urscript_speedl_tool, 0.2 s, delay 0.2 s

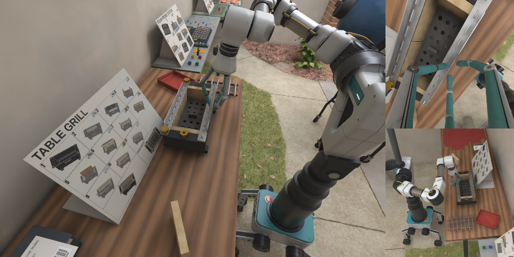R 91 455 610, -13 99 3, 97 13 -21, 29, tips 0 -13 199, 22 13 200, -21 12 199. Base. Camera 1462, 2 70 71, 100 -3 0

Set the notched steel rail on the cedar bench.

speedl(in_tool([-0.004, 0.002, 0.008, 0.00, 0.00, 0.00]), a=5)
rq_move(213)
set_thumb([0.000, 0.000, 0.000])
set_index([0.000, 0.000, 0.000])
set_middle([0.000, 0.000, 0.000])
set_base([0.000, 0.000, 0.00])
